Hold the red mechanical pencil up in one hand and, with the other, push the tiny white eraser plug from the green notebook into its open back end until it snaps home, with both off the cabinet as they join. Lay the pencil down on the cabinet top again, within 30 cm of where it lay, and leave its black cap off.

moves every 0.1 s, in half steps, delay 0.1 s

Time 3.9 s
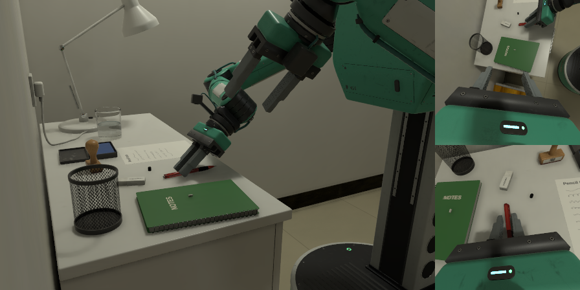C518 R477580451435565461449500586010e504545564 L513528392448581527582540541068e617532358

L458548525462544500492
R500508500500500497497 L461546525463544498500
R500506500500500497497 L464544525465544497491
R501488501499498499497 L465546524466544496500
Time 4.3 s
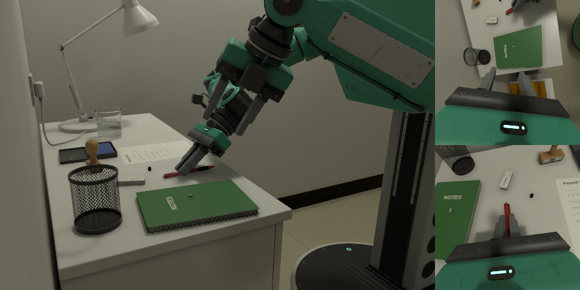C518 R477580451435565461449500586010e504544564 L503539397456588519589545499051e607531363

R501468501496492496497 L465544524466546496492
R504446504488480487497 L469542526468548494500
R511440506481468479497 L472538526469548493491
R514440512478462476497 L473538524471548492500
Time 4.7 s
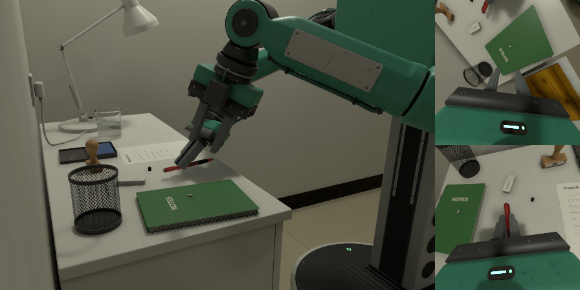C518 R478574451441567454443506582010e503541568 L495550402465593510583536458034e596528368

R512444516478460476497e497454576 L475538520472548490492
R512446522477460478497e500450576 L478540520474548489500
R515446525477460478497e504456570 L478538520475550488500
R513458523481468482497e506470551 L481536520477550486500
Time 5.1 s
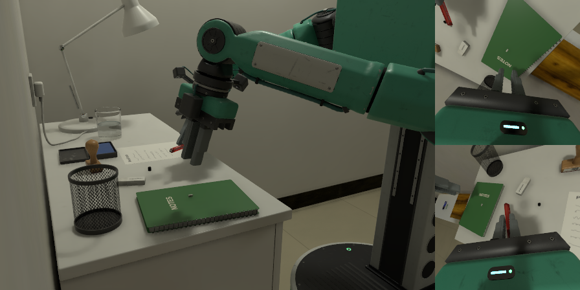C518 R480563454469565431425529560010e502532585 L489559407474597502563518424017e587525374

R506470519485480487497 L482536519479546486500
R505484512493490493500 L484536518486532491500
L485532516493514495500
R504498499500498500500 L493518510499504499500
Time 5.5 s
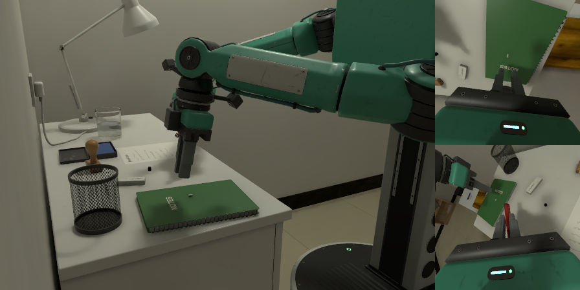C518 R481556458488559420420542543010e503527593 L484568411483598494535501407017e579523381

hold
L503498500
hold
hold
hold
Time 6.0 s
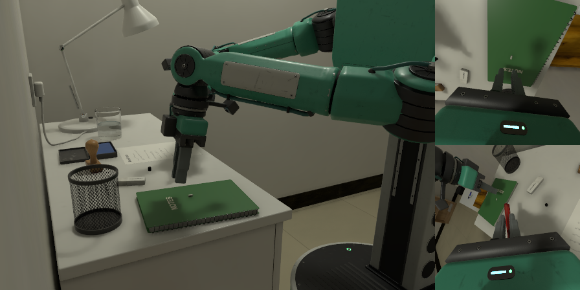C518 R481556458489559420420542543010e503527593 L483570413484599494534500406017e578524383

L504498499
R504498499
R504498499500500500497 L504496499
R503498497500500500497
R501498499500500500497
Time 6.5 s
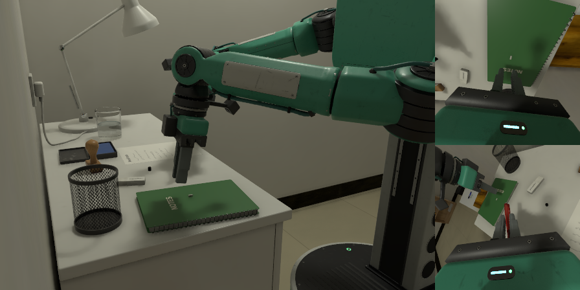C518 R482556458489559420420542542010e503527593 L483570412484599494534500406017e578524382

R503498500500500500497
R503498500500500500497
R503498500500500500497
R503498500500500500497
R503498500500500500497
R503498500500500500497
R503498500501500501497
R501498499501500501497 L503500500
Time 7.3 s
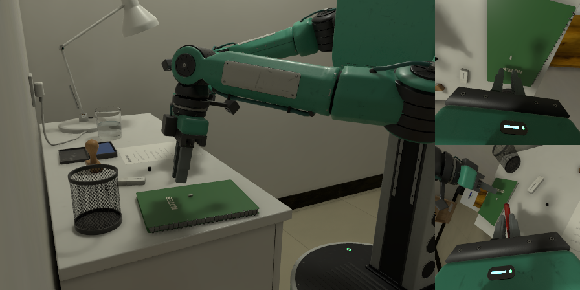C518 R482556458489559420420543542010e503527593 L483570412484599494534500406017e578524382

L507504499
R503498500500500500497 L513512499
R503498500499500501497 L517518501e511522498
R503498500499500501497 L518522502
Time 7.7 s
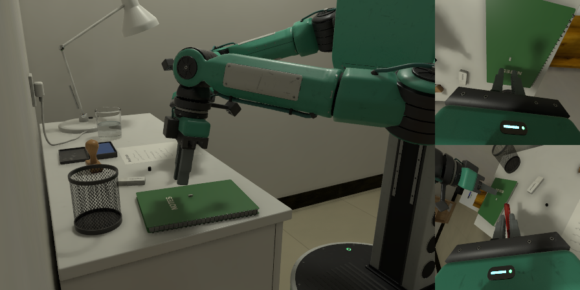C518 R482556458489560421420542543010e503527593 L484572412484599494534500406017e579525382

R503498500500500500497 L514522501500498500500
R503498500500500500497 L508518500
R501498499500500500497 L504512502
R503498500500500500497 L503510500
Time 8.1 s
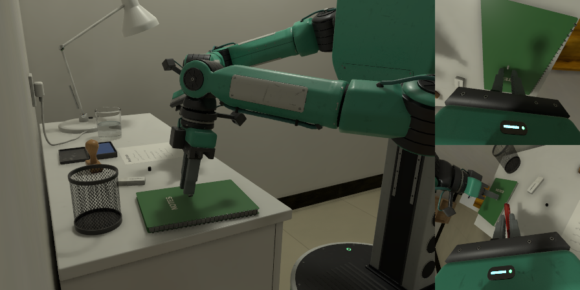C518 R482556458489559420420542542010e503528593 L487576413484599494535500406017e581529381

R503498500500500500497 L501508499
R503498500500500500497 L501506499
R503498500500500500497
R503498500500500500497
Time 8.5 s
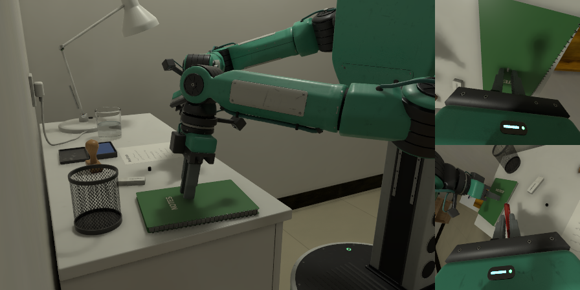C518 R482556458489559420420542542010e503528593 L487579413484599494535500406017e581530381

R503498500500500500497
R501498499500500500497
R501498499500500500497
R503498500500500500497 L503502500
R503498500500500500497 L503504500
R503498500500500500497
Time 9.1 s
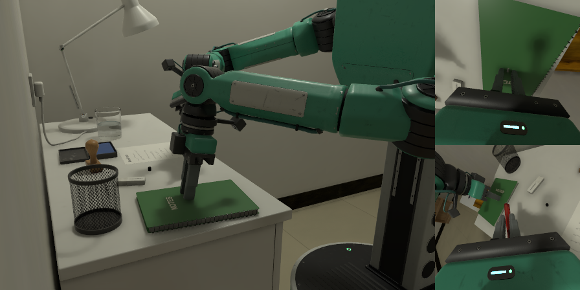C518 R482556458489559420420543542010e503528593 L487579413484598494535500406017e581530381

R501498499500500500497
R501498499500500500497
R503498500501500501497
R503498500501502501497
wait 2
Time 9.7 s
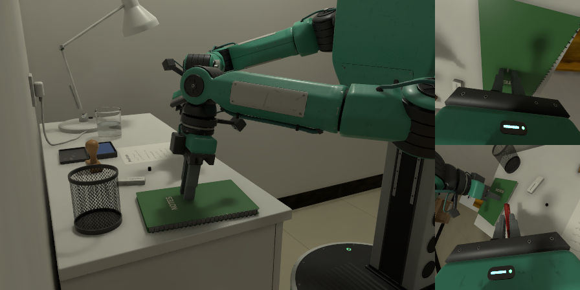C518 R482556458489560421420542543010e503528593 L487579413484598494535500406017e581530381

R501498499500498500497 L503502500
R501498499500498500497 L503498500
R503498500500500500497
R503498500500500500497
